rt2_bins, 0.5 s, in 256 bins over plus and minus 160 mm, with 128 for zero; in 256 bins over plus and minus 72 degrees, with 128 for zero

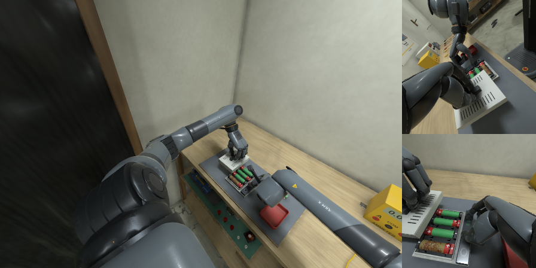R 532 236 54, 1 52 -85, 98 -17 -9, 14, tips 17 26 123, 26 70 125, 6 44 75, -13 40 67. L 546 379 100, 0 0 -100, -1 100 0, 8, tips 16 -32 123, 24 -56 125, 6 -56 125, -13 -56 121. Base. Camera 96 67 655, 47 63 -62, 80 -60 0

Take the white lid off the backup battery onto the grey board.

0 128 128 128 128 128 128 170 128 127 129 128 127 129 128 128 128 128 128 128 138 159 96 129 128 128 255 129 129 129 128 128 128 128 128 128 128 128 128 128 128 128
